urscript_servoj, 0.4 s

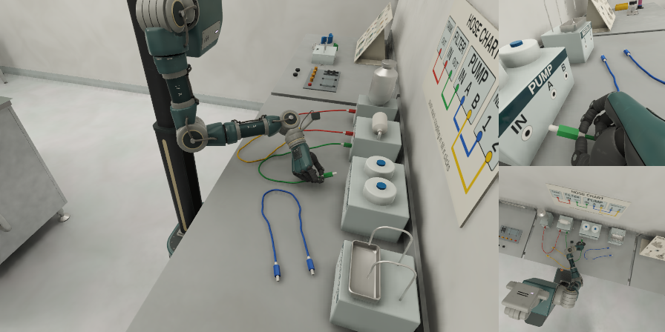R joints 6 7 -32 91 -46 -82 142, 534 -134 31, 71 0 -70, 0 -100 0, 0, tips 17 37 106, 20 54 108, 6 46 62, -10 44 55, -22 42 51. Torso joints 853. Base. Camera 544 -885 687, -25 73 -64, 95 32 -2
servoj([0.0986, 0.1200, -0.5616, 1.5831, -0.8087, -1.4264, 2.4742])
rq_move(255)
set_thumb([0.017, 0.037, 0.106])
set_index([0.020, 0.054, 0.108])
set_middle([0.006, 0.046, 0.062])
set_ring([-0.010, 0.044, 0.055])
set_little([-0.022, 0.042, 0.051])
set_torso([0.853])
set_base([0.000, 0.000, 0.0000])

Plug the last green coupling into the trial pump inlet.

servoj([0.1190, 0.0894, -0.5737, 1.5139, -0.8223, -1.4070, 2.4959])
set_thumb([0.019, 0.046, 0.102])
set_index([0.021, 0.047, 0.104])
set_middle([0.006, 0.045, 0.061])
set_base([0.000, 0.000, -0.0002])
